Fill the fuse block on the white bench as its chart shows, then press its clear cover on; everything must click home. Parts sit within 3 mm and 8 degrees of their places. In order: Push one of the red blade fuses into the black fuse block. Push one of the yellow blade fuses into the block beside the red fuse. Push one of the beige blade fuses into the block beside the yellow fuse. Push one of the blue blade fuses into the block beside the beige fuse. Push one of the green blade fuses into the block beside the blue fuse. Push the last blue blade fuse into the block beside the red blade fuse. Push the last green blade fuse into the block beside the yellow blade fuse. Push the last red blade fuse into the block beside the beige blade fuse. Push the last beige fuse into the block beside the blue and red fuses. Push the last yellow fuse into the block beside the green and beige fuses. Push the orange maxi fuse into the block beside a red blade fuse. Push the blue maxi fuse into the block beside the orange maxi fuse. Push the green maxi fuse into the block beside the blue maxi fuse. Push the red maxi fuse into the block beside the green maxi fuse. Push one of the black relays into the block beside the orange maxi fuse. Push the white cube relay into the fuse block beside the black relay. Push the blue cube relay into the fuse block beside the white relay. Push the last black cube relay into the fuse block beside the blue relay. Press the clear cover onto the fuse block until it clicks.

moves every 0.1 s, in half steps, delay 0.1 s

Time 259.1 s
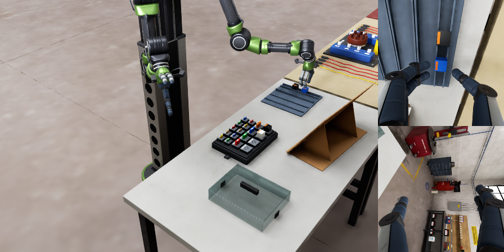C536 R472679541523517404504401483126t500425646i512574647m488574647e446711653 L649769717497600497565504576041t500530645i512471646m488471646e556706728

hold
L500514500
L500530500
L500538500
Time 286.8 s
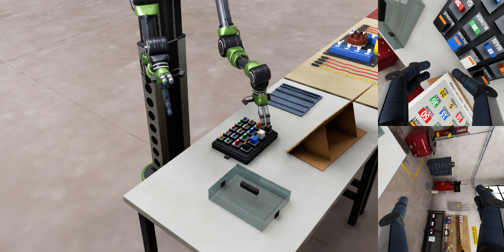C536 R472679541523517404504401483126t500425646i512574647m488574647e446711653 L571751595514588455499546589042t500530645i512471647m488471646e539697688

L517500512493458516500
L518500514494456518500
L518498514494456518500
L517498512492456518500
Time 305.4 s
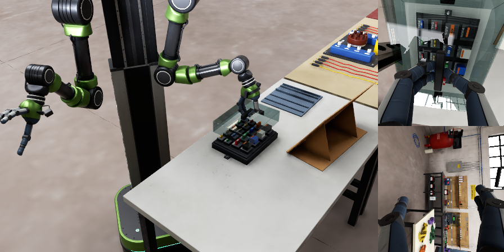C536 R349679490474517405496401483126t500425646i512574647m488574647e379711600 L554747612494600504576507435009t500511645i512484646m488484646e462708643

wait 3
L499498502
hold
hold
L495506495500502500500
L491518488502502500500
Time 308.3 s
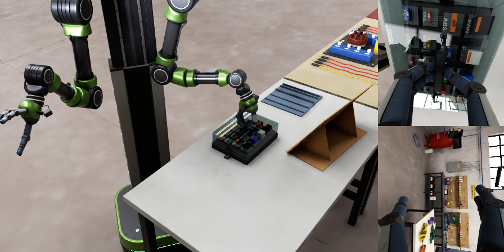C536 R348679490474517405495401483126t500425646i512574647m488574647e379711601 L553762610497600504575505434009t500511643i512484646m488484645e460707645

L495512503
L497502503
L499494502
L499488502
L499482502
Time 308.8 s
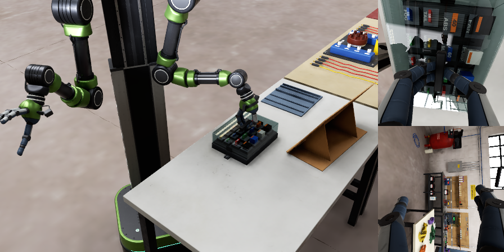C536 R349679490474517405496401483126t500425646i512574647m488574647e379711600 L553762610495600505575507434009t500511644i512485646m488485646e461707645

hold
hold
hold
hold
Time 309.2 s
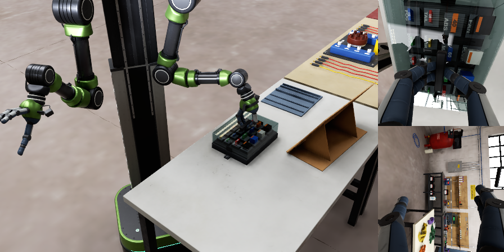C536 R349679490474517405496401483126t500425646i512574647m488574647e379711600 L553762610495600505575507434010t500512644i512485646m488485646e460707645

L498490500t500487494i500510496m500510496
L498494500t500500499i500500499m500501500
Lt500501500i500499500m500499500
L499486502t500502500i500498500m500498500
L499458502t500503500i500497500m500497499
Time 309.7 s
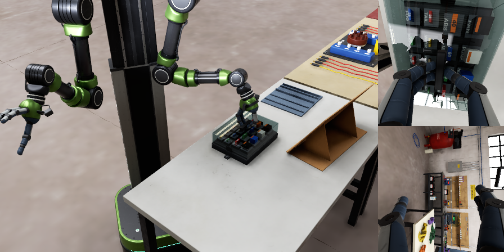C536 R348679490474517405496401483126t500425646i512574647m488574647e379711600 L553760610495600505575507434014t500514645i512483646m488483647e461707645

L499426502t500510500i500492500m500492500
L500400502t500519500i500484500m500484500
L499396502t500521500i500482500m500481500
L499426502t500515500m500487500
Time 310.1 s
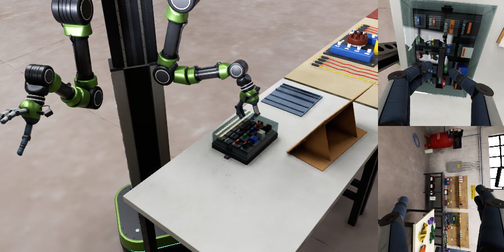C536 R349679490474517405496401483126t500425646i512574647m488574647e379711600 L553746610495600505575507434045t500531645i512469647m488469647e462707644

L499462502m500493500
hold
hold
hold
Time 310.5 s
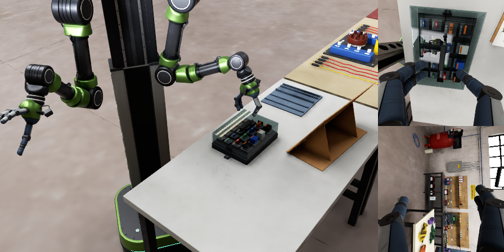C536 R349679490474517405496401483126t500425646i512574647m488574647e379711600 L553741610495600505575507434059t500538645i512462646m488462647e464708644

hold
hold
hold
hold
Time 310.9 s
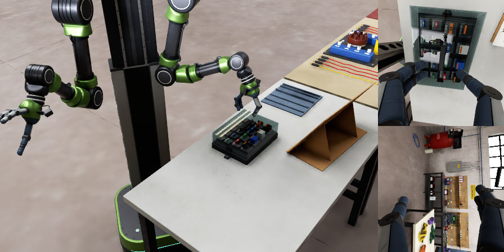C536 R349679490474517405496401483126t500425646i512574647m488574647e379711600 L553741610495600505575507434059t500538645i512462646m488462647e464708644

hold
hold
hold
hold
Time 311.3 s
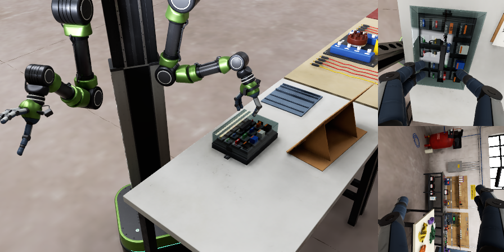C536 R349679490474517405496401483126t500425646i512574647m488574647e379711600 L553741610495600505575507434059t500538645i512462646m488462647e464708644

done
